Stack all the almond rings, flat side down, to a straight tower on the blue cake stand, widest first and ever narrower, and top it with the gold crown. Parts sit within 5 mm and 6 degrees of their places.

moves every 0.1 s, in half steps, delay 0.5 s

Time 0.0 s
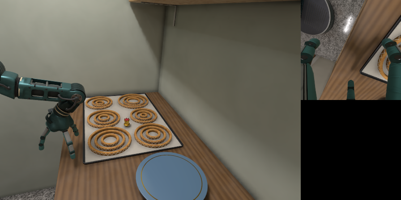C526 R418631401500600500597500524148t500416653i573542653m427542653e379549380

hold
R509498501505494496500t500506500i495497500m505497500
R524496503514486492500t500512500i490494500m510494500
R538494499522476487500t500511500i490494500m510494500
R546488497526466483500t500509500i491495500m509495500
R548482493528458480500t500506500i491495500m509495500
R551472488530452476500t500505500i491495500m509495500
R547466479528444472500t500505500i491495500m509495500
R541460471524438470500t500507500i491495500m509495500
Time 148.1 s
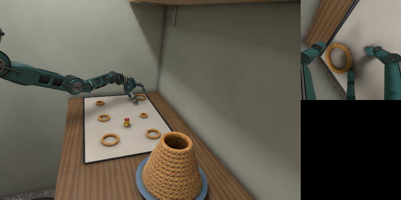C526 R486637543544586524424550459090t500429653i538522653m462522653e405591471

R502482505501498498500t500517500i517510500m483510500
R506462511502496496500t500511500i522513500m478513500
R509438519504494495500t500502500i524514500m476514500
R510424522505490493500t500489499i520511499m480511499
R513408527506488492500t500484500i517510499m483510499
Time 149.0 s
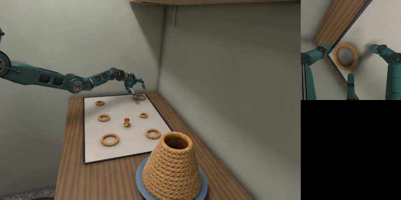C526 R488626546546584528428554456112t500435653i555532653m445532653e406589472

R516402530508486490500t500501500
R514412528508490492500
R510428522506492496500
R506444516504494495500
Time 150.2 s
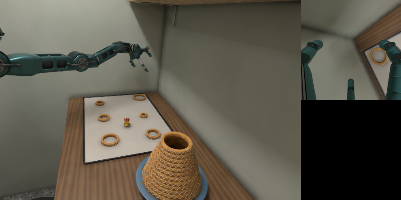C526 R495581560549574545445567450139t500423653i567539653m433539652e414561476

R500536500e499534502
R502544501e498540499
R500552500e498546499
R500548500e498544499
R500542500e499542502
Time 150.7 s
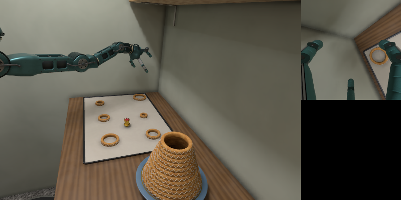C526 R495582560549574545445567450139t500423653i567539653m433539652e414564476

R500542500e499544502
R500544500e500546500
R500546500e500548500
R500548500e500548500
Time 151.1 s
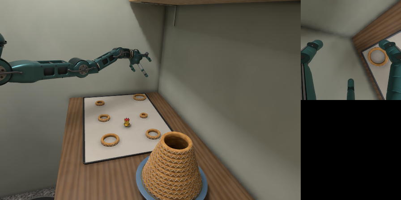C526 R495591560549574545445567450139t500423653i567539653m433539652e413571476

R500548500e500548500
R500548500e500548500
R500546500e500548500
R500546500e500548500
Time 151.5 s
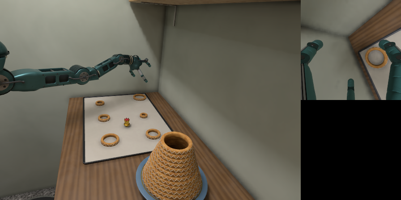C526 R495601560549574545445567450139t500423653i567539653m433539652e414582476

R500546500e500548500
R500548500e500548500
R500548500e500548500
R500544500e499546502
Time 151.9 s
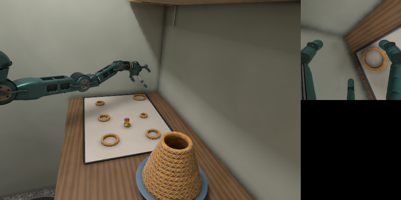C526 R495610560549574545445567450139t500423653i567539653m433539652e414590476

R500536500e499542502
R500526500e500532500
R500514500
hold
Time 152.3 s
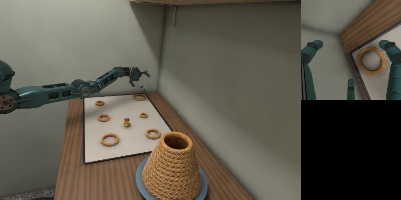C526 R495620560549574545445567450139t500423653i567539653m433539652e414600476

hold
hold
hold
hold
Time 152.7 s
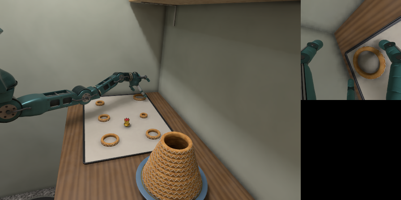C526 R495628560549574545445567450139t500423653i567539653m433539652e414609476

R500512500t500505500i496498500m505497501
R497524501499500497500
R497532501i496498500
R499532502i500500499m499500500
R502526501t500504501i493496501m507496501
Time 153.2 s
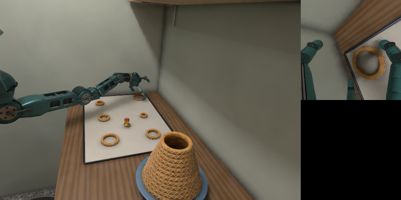C526 R495628560549574545445567450139t500423653i567539653m433539652e414609476

R500518500t500499500i499499500m501499500
R500508500t500503501i494497501m505497501
Rt500512501i484491501m515491501
Rt500500499i502501499m497502499
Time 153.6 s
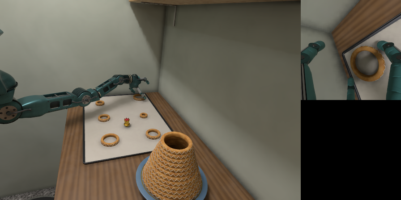C526 R494632560550574545445567450129t500427653i563537653m437536653e413612476

R500502500
Ri507504499m493504498
Rm494503498
Ri501501500
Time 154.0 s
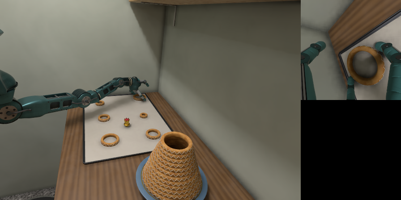C526 R495636560550574545446567450121t500430653i559534653m441534654e413613476

R497504501m496502499
hold
hold
R500506500
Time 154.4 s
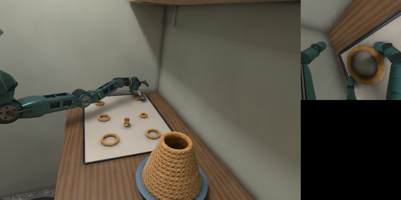C526 R495636560550574545445567450125t500429652i562536653m439535653e413613476

hold
Ri487492502m514492502
Ri486492502
R502504501
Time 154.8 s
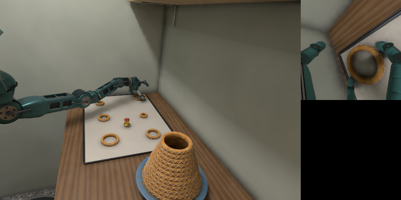C526 R494636560550574545445567450127t500429652i562536653m438536652e413613476

R502502501i493497501m506497501
Ri493497501m506498501
Ri493497501m506498501
Ri493497500m506498500
Ri494497500m506498500
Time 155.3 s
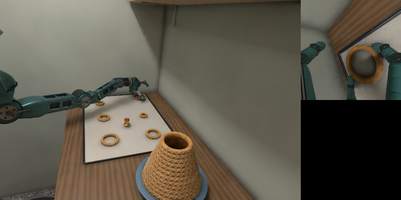C526 R494636560550574545445567450117t500429652i555532654m444532653e413613476

Ri494497500m506498500
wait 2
R500498500
R500492500e501488503
R500478500500500500500e501476503
R500462500e500462500
R500452500e500454500
R500444500e500448500
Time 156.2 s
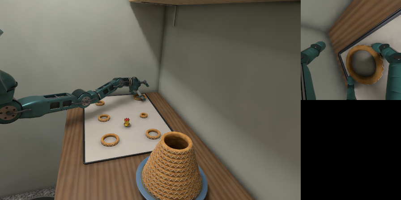C526 R494636560550574545445567450117t500429652i555532654m444532653e413613476

R500442500e500448500
R500444500e500450500
R500450500e500452500
R500452500e500452500
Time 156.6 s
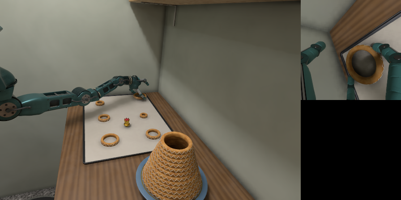C526 R494631560550574545445567450117t500429652i555532654m444532653e413606476

R500452500e500454500
R500456500e500456500
R500458500e500456500
R500458500e500456500
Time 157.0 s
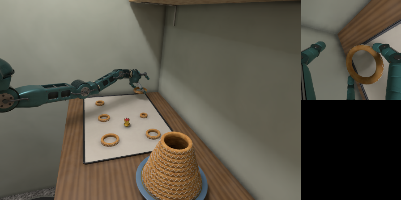C526 R494620560550574545445567450117t500429652i555532654m444532653e413596476

R500456500e500458500
R498460499e500460500
R498456499e500458500
R500452500e500452500
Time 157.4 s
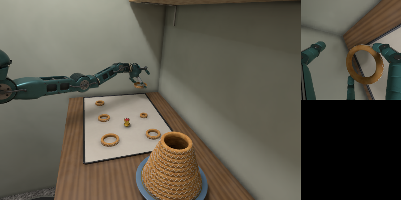C526 R494611560550574545445567450117t500429652i555532654m444532653e413588476

R500452500e500452500
R500456500e500454500
R500462500e500458500
R500472500e500466500
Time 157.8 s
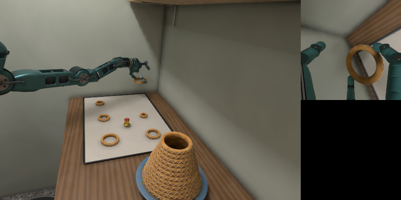C526 R494601560550574545445567450117t500429652i555532654m444532653e413578476

R501486498e500480500
hold
R500500500
hold
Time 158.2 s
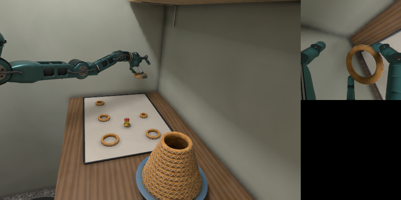C526 R494592561550574545445567450117t500429652i555532654m444532653e413568476

hold
hold
R499480497
R501460492500502500500
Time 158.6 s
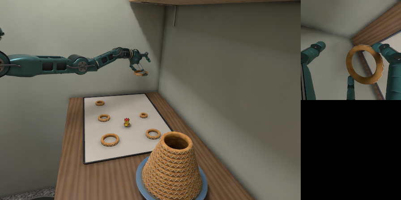C526 R494589560550574545445567450117t500429652i555532654m444532653e413565476

R506452470500508500500
R511460442500514500500
R516478414499518502500
R519490397500522500500
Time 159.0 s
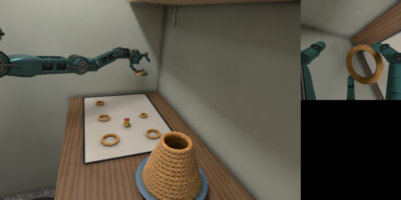C526 R494588560550574545445567450117t500429652i555532654m444532653e413565476

R520500389500524500500
R521500387500526500500
R523498388500526500500
R522498390499526502500
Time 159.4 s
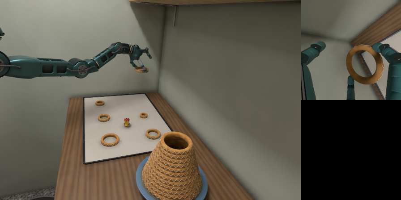C526 R496580550553574540441567455117t500429652i555532654m444532653e414573473

R523500388499526502500
R522498390500526500500
R520500389498526499500
R520498389498526499500
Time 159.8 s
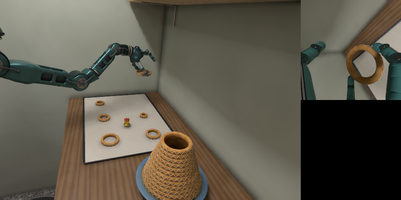C526 R501580527560574531434567466117t500429652i555532654m444532653e415586465

R522498390499524502500
R522498390499524502500
R522498390498524499500
R522500390498524499500
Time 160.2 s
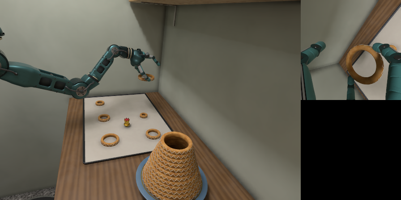C526 R505580503564574520429567479117t500429652i555532654m444532653e416593458

R521498392500524500500
R519498391500524500500
R520498389500524500500
R522500390499522502500
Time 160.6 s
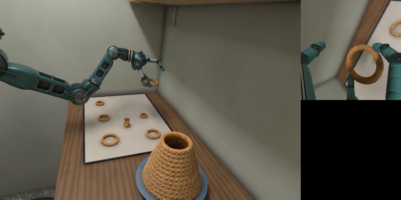C526 R510580480566574508426567491117t500429652i555532654m444532653e419596450

R522498390499522502500
R521498392498522499500
R522500390498522499500
R521500392500520500500
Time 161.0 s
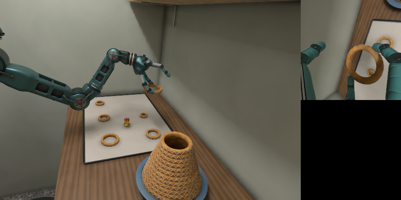C526 R514580460567574499426567502117t500429652i555532654m444532653e422598443

R522498390500518500500
R520500389500516500500
R520500389500516500500
R522500390498516499500
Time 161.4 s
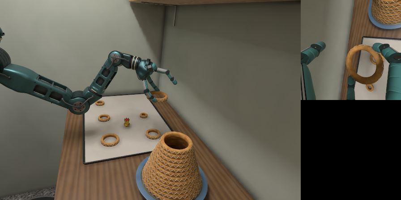C526 R519579433565574486427567515117t500429652i555532654m444532653e426598432

R522500390498512499500
R522502390500510500500
R520500389500510500500
R520500396500510500500
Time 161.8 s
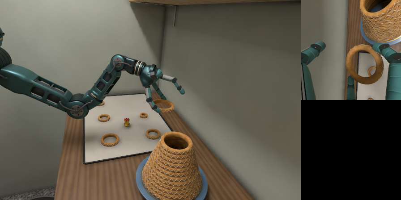C526 R523580413563575480429566523117t500429652i555532654m444532653e428597424

R516504409501508498500
R514506426499506497500
R508514449498504499500
R505518472
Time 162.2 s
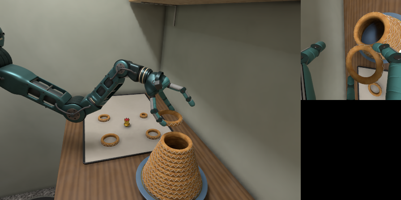C526 R527580390561575474431566529117t500429652i555532654m444532653e431594412

R502514490
hold
hold
hold
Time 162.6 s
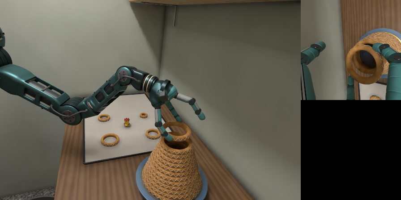C526 R531581371560574470433567533117t500429652i555532654m444532653e432590401

hold
hold
R499496502
hold
hold
